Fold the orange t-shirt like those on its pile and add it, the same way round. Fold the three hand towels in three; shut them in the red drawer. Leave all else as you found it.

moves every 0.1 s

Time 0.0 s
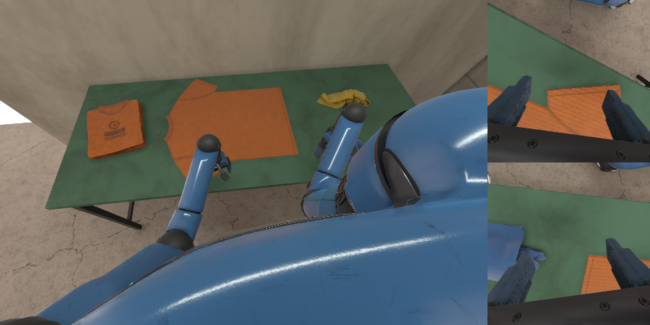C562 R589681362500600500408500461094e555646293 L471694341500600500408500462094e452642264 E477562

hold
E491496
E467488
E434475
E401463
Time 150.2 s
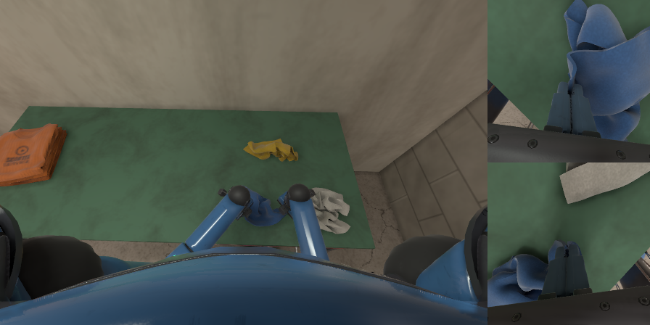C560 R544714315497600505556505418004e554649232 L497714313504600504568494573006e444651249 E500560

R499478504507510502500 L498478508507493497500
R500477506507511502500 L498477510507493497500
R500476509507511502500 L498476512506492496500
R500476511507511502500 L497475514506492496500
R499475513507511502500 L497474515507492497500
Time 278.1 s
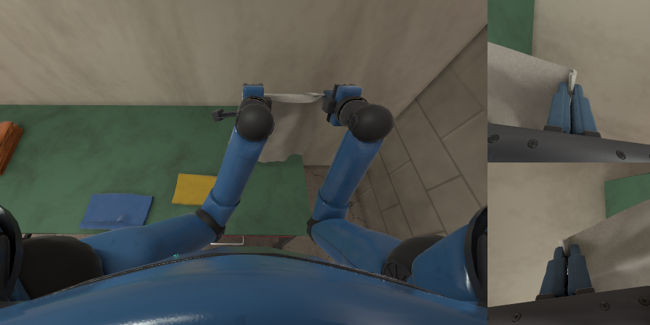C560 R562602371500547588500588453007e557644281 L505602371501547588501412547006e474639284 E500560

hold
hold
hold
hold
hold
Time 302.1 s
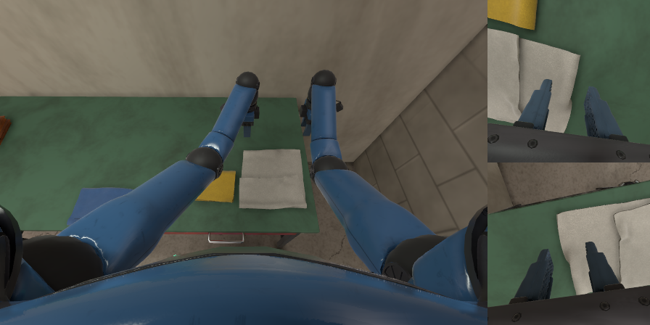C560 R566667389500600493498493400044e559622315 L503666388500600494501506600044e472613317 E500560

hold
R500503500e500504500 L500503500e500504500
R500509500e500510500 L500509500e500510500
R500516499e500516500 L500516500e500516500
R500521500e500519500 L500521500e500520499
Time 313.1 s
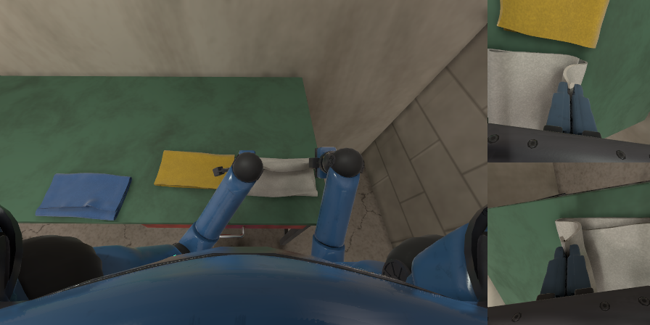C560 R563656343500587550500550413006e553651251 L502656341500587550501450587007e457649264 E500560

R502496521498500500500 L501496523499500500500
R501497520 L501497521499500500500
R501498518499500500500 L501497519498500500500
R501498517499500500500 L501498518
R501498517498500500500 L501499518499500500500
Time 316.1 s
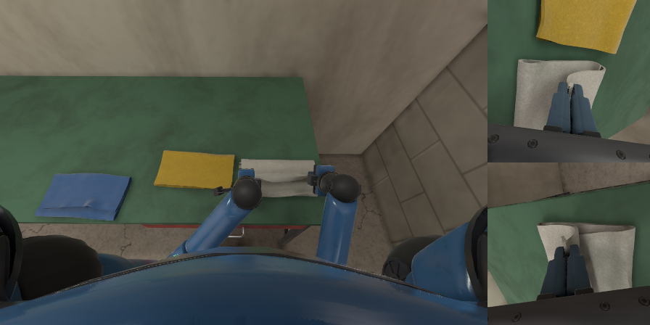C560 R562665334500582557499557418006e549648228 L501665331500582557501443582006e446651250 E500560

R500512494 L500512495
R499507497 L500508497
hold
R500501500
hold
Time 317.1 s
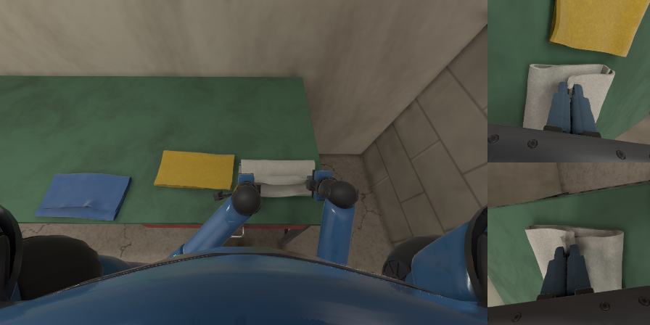C560 R562668332500582557499557418006e548647225 L501668329500582558501442582006e443651249 E500560

R500500497 L500501497
R500500497500500500520 L500500497500500500514
R500500497 L499500496
R500500496 L499500496
R500500495499500500500 L500500495499500500500
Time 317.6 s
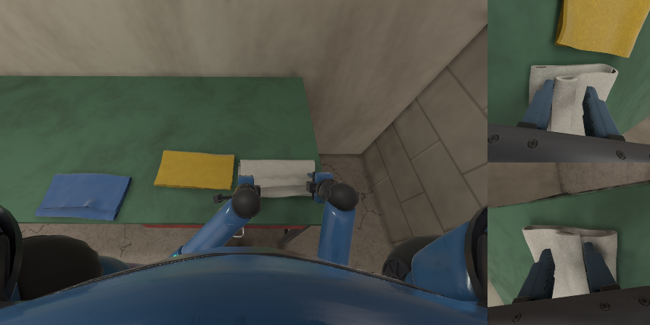C560 R562669330500582557499557418040e547647223 L501669327500582558501442582040e442651248 E500560

R500499494 L501499494498500500500
R500498493498500500500 L500498493497500500500
R500498492497500500504 L500497493497500500504
R500495493496500500500 L500495492496500500500
R500491492495500500500 L500491492495500500500
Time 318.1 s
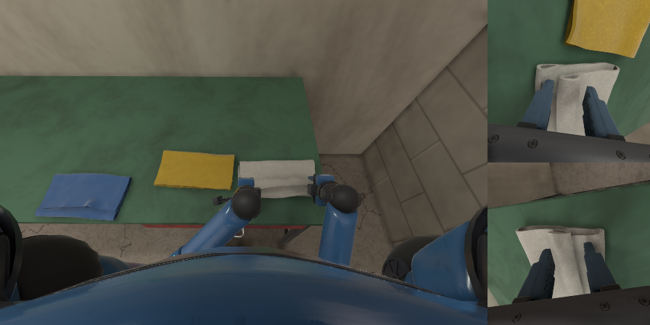C560 R562667326500585553499553415040e547646222 L501667323500585553501447585040e443651248 E500560

R500485492494500500500 L500485492494500500500
R500483492494500500500 L500483492495500500500
R500488495 L500488495497500500500
hold
hold
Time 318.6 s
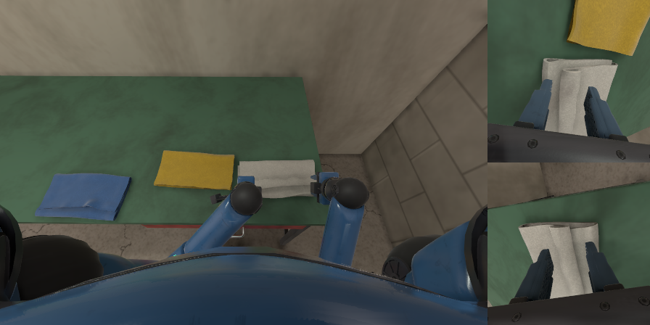C560 R562661323500588547499547412044e548648227 L501661320500588547501453588044e446651251 E500560

hold
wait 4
L500500500
R500500500e500496498 Le499497499
Re499493496 Le498494498
R500501500e499490495 Le496492497
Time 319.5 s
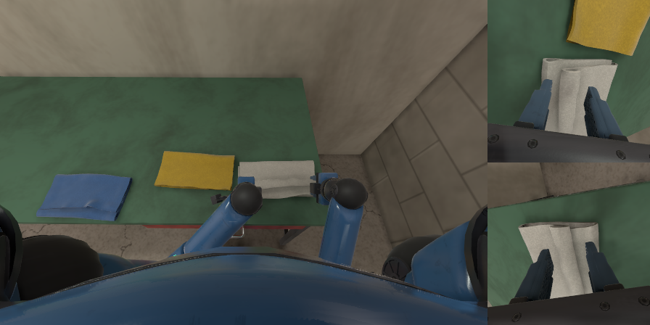C560 R562663323500588547499547412044e548648226 L501663320500588547501453588044e446651250 E500560

Re499488494 L500501500e496490496
Re499486493 Le495488496
Re498484493 Le494486495
Re498482492 Le494484495
Re498480492 Le494482495
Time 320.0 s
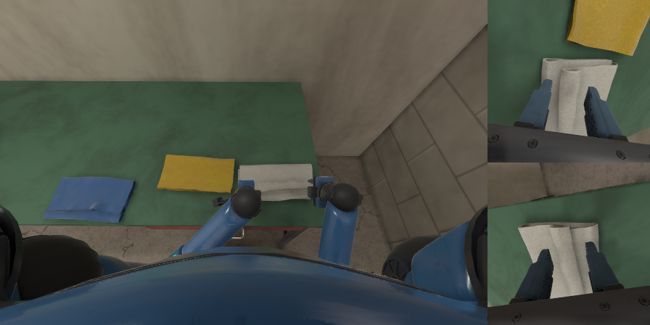C560 R562671323500588547499547412044e547648223 L501671320500588547501453588044e443652248 E500560

Re498479492 Le493481495
Re498478493 Le494480495
Re499478493 Le494480496
Re499478494 Le495480496
Re499478495 Le495480496
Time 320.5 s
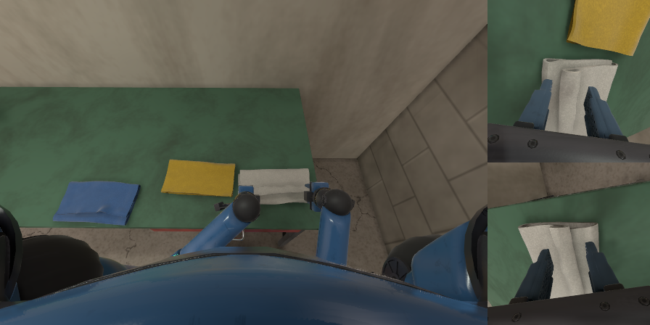C560 R562681323500588547499547412044e546647219 L501681320500588547501453588044e440652246 E500560

Re499478496 Le496479497
Re499478496 Le496479497
Re499478497 Le497479497
Re500479498 Le497479498
Re500479499 Le498480498
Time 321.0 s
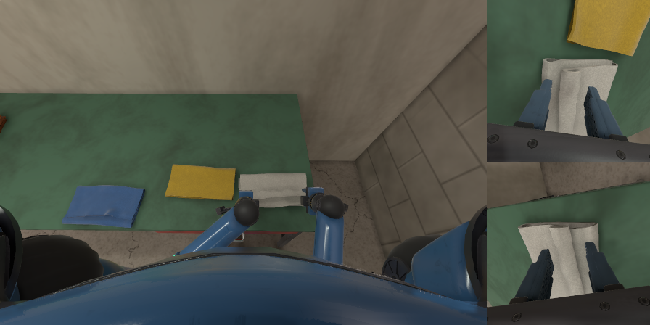C560 R562693323500588547499547412044e546646218 L501693320500588547501453588044e438651244 E500560

Re500480499 Le498480499
Re500480500 Le499480499
Re500480500 Le499480499
R500499500e500480501 Le500480500
Re500482501 Le500482500
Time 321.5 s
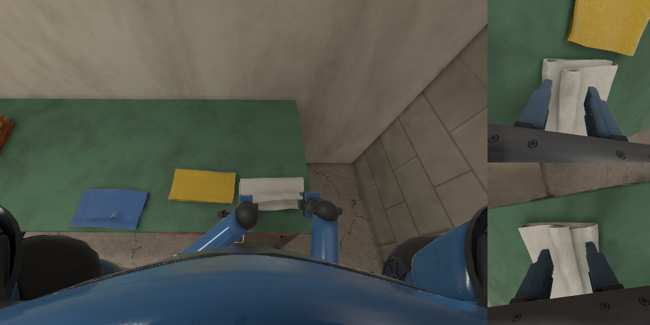C560 R562704323500588547499547412044e546646218 L501704320500588547501453588044e437651244 E500560

Re500486501 Le500486500
Re500490501 Le500490500
R500499500e500493501 L500498500e500492500
Re500494501 Le500494500
hold
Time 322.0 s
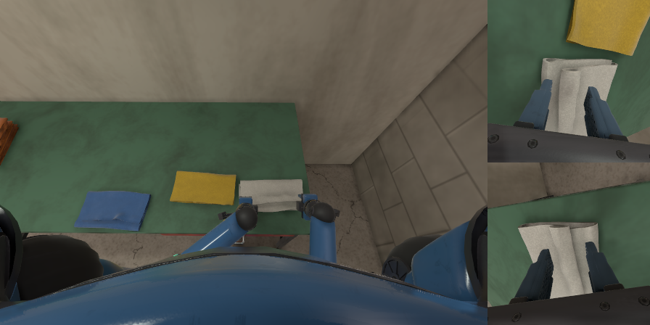C560 R562708323500588547499547412044e546645218 L501708320500588547501453588044e438650244 E500560

hold
hold
hold
R499499500499500500509 L501500500499500500509
R494499504492500500500 L508500503492500500500
R490499508486500500517 L515499507486500500517
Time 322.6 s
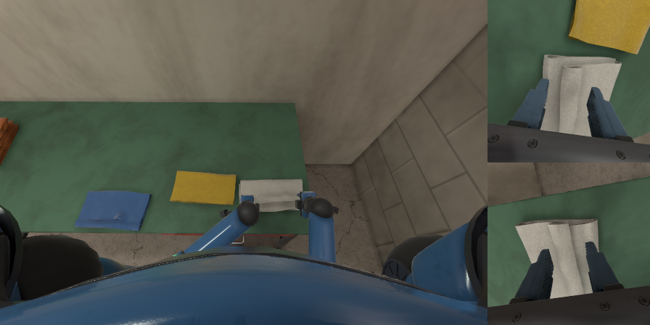C560 R561708325500592540499540408044e548646221 L503708322500591540501460591059e440650246 E500560

R489499509483500500500 L517499509483500500500
R491499509482500501519 L515499508482500500509
R493499508482500501500 L511499507481500500500
R495499506482500500500 L507499506482500500500
R497500505483500500500 L503500505483500500500
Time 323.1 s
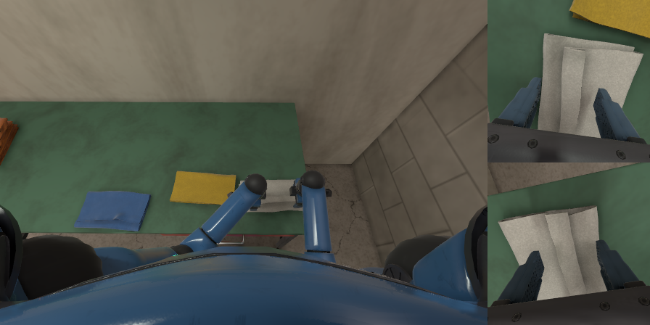C560 R556708328500600508499508400070e552650241 L509708325500600508501492600070e454649260 E500560

R499501505484500500500 L500501505484500500500
R500503505484500500500 L500503506484499500500
R500505505484500500500 L500505505484499500500
R500506504484500500500 L500506504484500500500
R500506503485500500500 L500506503485500500500
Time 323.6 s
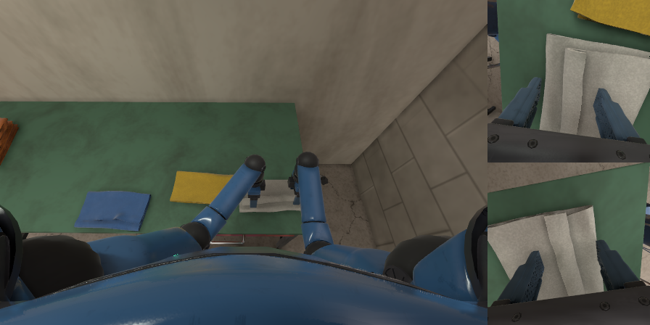C560 R556711331500597478499478403070e553650262 L509711328500597477501523597070e463645274 E500560

R500508501489500500500 L500508501490500500500
R499510499495500500500 L500510498496500500500
R499510496498500500500 L500510496498500500500
R500508495498500500500 L500508495498500500500
R500504493 L500504493
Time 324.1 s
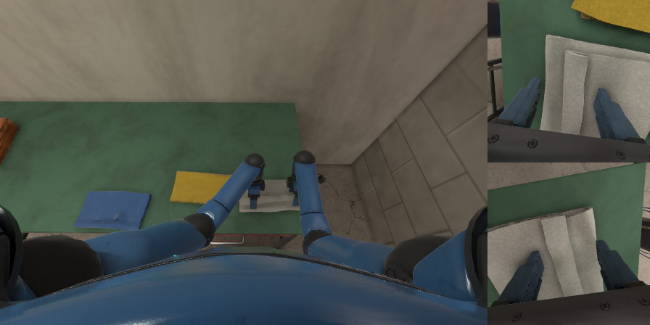C560 R556715330500595469499469405070e553648269 L509716327500595469501531595070e466643281 E500560

R500501491 L500501492
R500499491 L500499491
R500496492 L500496492
R500495492 L499495492
R500494493 L499494493
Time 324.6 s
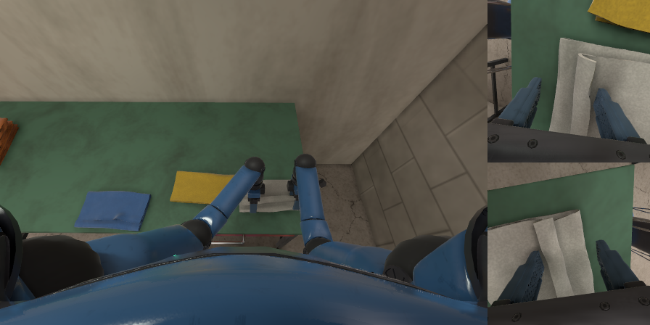C560 R556714325500595469499469405070e553649264 L509714322500595469501531595070e464644277 E500560

R500494494 L500494493
R500494493 L501494493
R500494492 L500495492
R500495493 L500495492
R500496492 L500495492
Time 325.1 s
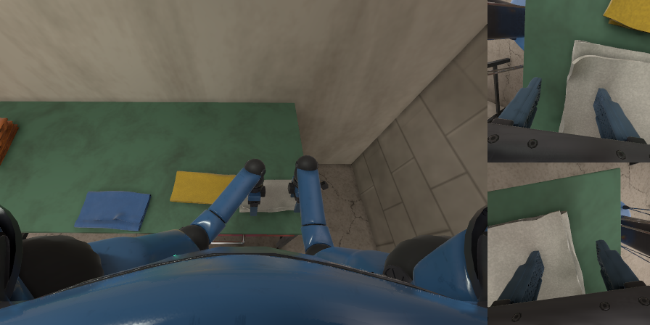C560 R556711321500595469499469405070e553650260 L509711318500595469501531595070e462646273 E500560

R500497492 L500496493
R500497492 L500498492
R500498492 L500499492
R500500491501500500500 L500500491
R500501490 L500500490501500500500
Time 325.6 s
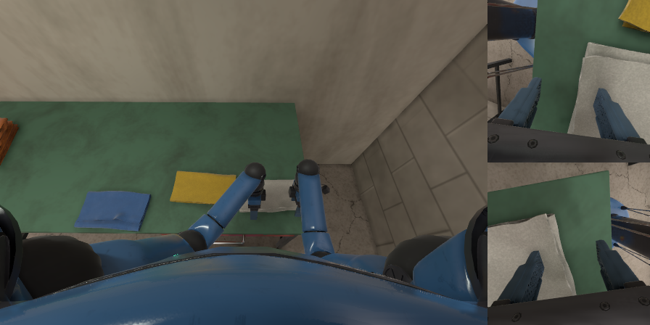C560 R556711317500595470499470405070e553650255 L509711313500595469501531595070e460647269 E500560

R500501489501500500500 L500501489
R500501489501500500500 L500501489501500500500
R500500488502500500500 L500501488502500500500
R500500488503500500500 L500500488503500500500
R499499489503500500500 L500499489504500500500
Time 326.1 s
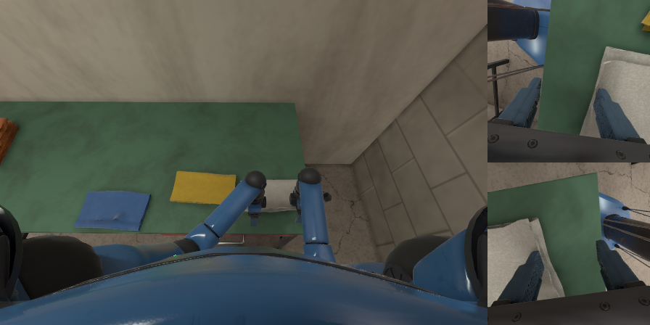C560 R556711311500596473499473404070e552651247 L509711308500596472501528596070e457649264 E500560

R499498491504500500500 L500498492505500500500
R500496495509500500500 L500495495508500500500
R500492498514500500500 L500491498513500500500
R500486499516500500500 L500487498516500500500
R500483499515500500500 L500484499515500500500
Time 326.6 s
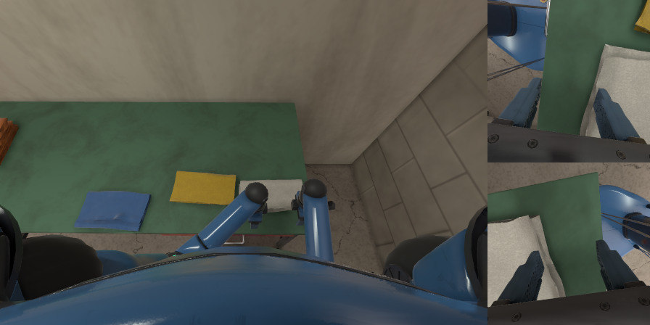C560 R556706309500600495499495400070e551649233 L509706305500600495501505600070e451650255 E500560

R500489499509500500500 L500488499509500500500
R500496500
hold
L500501502
hold
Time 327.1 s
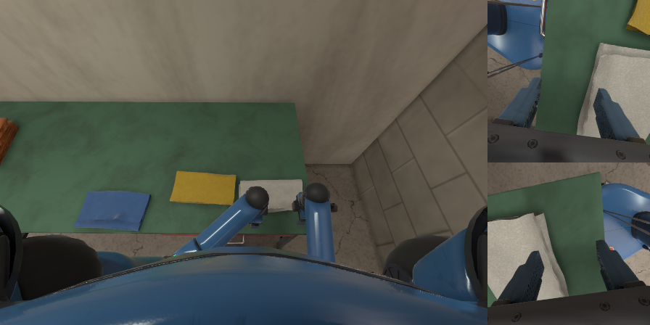C560 R556704308500600500499500400070e551648228 L509704305500600500501500600070e449650253 E500560

hold
hold
R500500498
R500500499
hold
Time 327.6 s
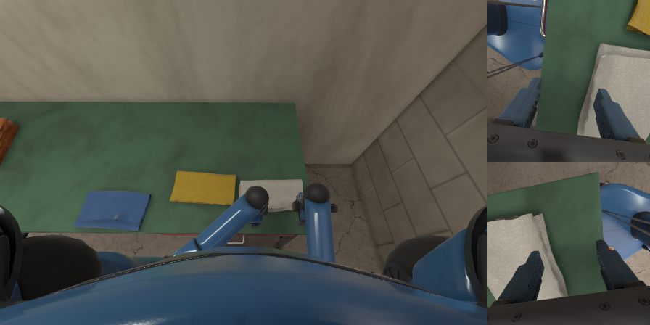C560 R556704308500600500499500400070e551648229 L509704305500600500501500600070e449650253 E500560

hold
hold
B499500500
B496503500
B491507500
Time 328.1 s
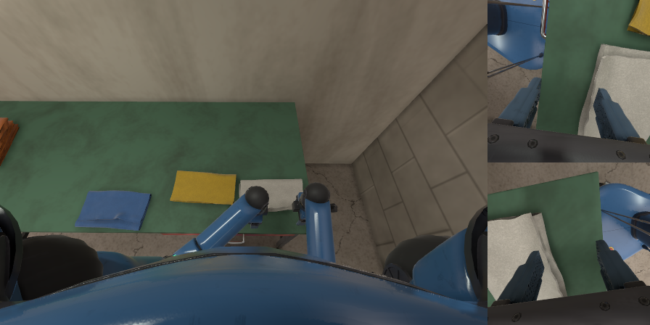C560 R556704308500600500499500400070e551648228 L509705305500600500501500600070e449650253 E500560

B486512500
B482516499
B478519499
B474522500
B471526500
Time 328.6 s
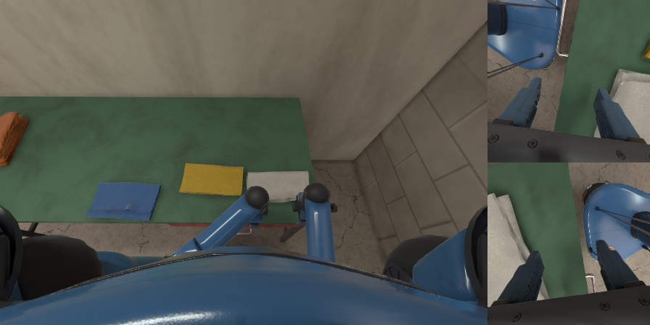C560 R556704308500600500499500400070e553648230 L509704305500600500501500600070e450650255 E500560

B468529499
B465530499
B463532499
B461535499
B459536499
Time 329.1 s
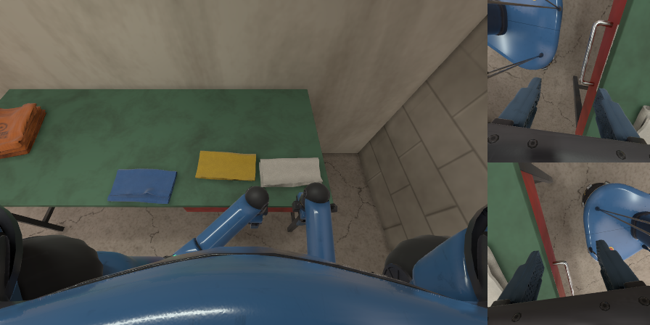C560 R556704308500600500499500400070e553648231 L509704305500600500501500600070e451650255 E500560

B458536499
B458536499
B458537499
B459536499
B461535500
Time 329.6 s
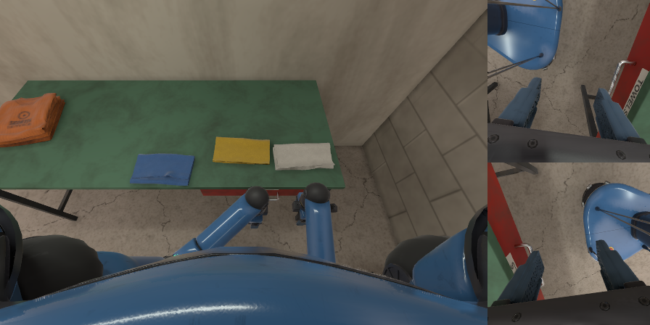C560 R556704308500600500499500400070e553648231 L509704305500600500501500600070e451650256 E500560

B462533500
B464531499
B466529499
B470527499
B473524499
